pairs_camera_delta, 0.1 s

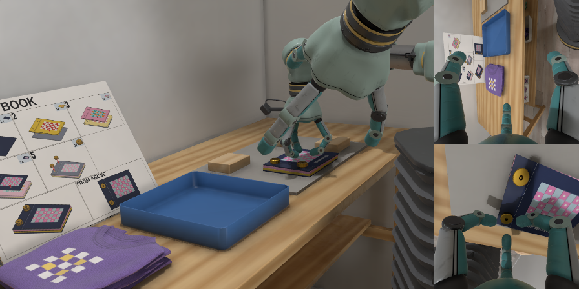R 210 26 1297, 5 97 25, 74 -20 64, 36, tips 0 -27 133, 22 13 133, -22 13 132. L 119 -40 658, -21 50 84, 93 38 1, 142, tips 0 82 147, 71 -41 147, -71 -41 147. Base. Camera 411, -5 -97 -24

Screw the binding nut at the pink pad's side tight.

R: position x=+0 y=+3 z=+1 rotation rx=-1.4 ry=-24.7 rz=-6.3 grip=+1 thumb thumb_x=+0 thumb_y=+1 thumb_z=+0 index index_x=+1 index_y=+0 index_z=+0 middle middle_x=+0 middle_y=+0 middle_z=+0 | L: position x=+0 y=+0 z=+0 rotation rx=+0.1 ry=+0.0 rz=+0.0 | base forward=+0 left=+0 turn_left=+0.0
